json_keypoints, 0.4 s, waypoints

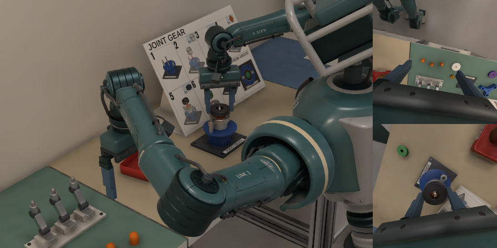R 485 -137 118, -1 0 -100, 70 72 0, 55. L 291 395 252, 0 0 -100, 0 100 0, 110. Base. Camera -476 1090 964, 58 -65 -50, -76 -65 -4
{"right": {"points": [485.5, -136.8, 238.2, 458.5, -163.8, 118.3, 511.1, -109.8, 118.0]}, "left": {"points": [291.2, 395.3, 371.5, 291.2, 460.3, 251.5, 291.3, 330.3, 251.5]}, "base": [0.0, 0.0, 0.000]}

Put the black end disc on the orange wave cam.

{"right": {"points": [485.6, -136.9, 227.6, 462.0, -160.3, 107.7, 507.8, -113.4, 107.5]}, "left": {"points": [291.2, 395.3, 371.5, 291.2, 460.3, 251.5, 291.2, 330.3, 251.5]}}
